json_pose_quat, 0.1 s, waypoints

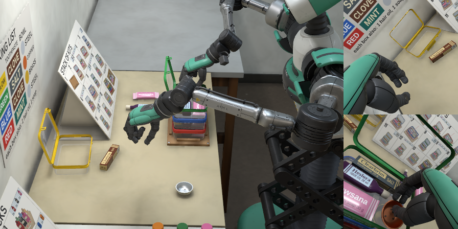R 445 -76 130, 9 -1 -100, 99 -6 9, 7, tips 15 35 124, 24 57 125, 6 58 124, -10 42 57, -22 41 52. L 597 339 206, 9 -4 -100, -94 32 -10, 15, tips 15 -32 124, 24 -62 125, 7 -62 125, -10 -40 66, -22 -39 59. Base. Camera 525 1581 1075, -1 -84 -54, -100 0 1
{"right": {"position": [0.445, -0.076, 0.130], "rotation": [0.037, 0.728, 0.684, 0.030], "gripper": 0.007, "thumb": [0.015, 0.035, 0.124], "index": [0.024, 0.057, 0.125], "middle": [0.006, 0.058, 0.124], "ring": [-0.010, 0.042, 0.057], "little": [-0.022, 0.041, 0.052]}, "left": {"position": [0.597, 0.339, 0.206], "rotation": [0.024, -0.581, 0.813, -0.042], "gripper": 0.015, "thumb": [0.015, -0.032, 0.124], "index": [0.024, -0.062, 0.125], "middle": [0.007, -0.062, 0.125], "ring": [-0.010, -0.040, 0.066], "little": [-0.022, -0.039, 0.059]}, "base": [0.000, 0.000, 0.000]}

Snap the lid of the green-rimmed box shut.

{"right": {"position": [0.446, -0.076, 0.139], "rotation": [0.035, 0.725, 0.688, 0.029], "gripper": 0.012, "thumb": [0.015, 0.033, 0.124], "index": [0.024, 0.060, 0.125], "middle": [0.006, 0.061, 0.126], "ring": [-0.010, 0.041, 0.062], "little": [-0.021, 0.040, 0.056]}, "left": {"position": [0.597, 0.338, 0.206], "rotation": [0.025, -0.582, 0.812, -0.043]}}
